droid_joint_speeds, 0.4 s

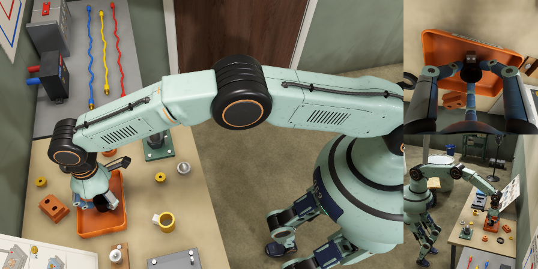R joints 8 61 47 1 64 -84, 658 -101 37, 0 0 -100, 25 97 0, 37, tips 0 -25 146, 23 14 146, -25 14 146. Torso joints 279. Base. Camera 483 319 794, -13 -60 -79, -98 22 0

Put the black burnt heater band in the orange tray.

[0.00, 0.00, 0.00, 0.00, 0.00, -0.01, 0.62, 0.000, -0.031, 0.003, 0.026, 0.014, 0.003, -0.026, 0.014, 0.003, 0.000, 0.000, 0.000, 0.000]
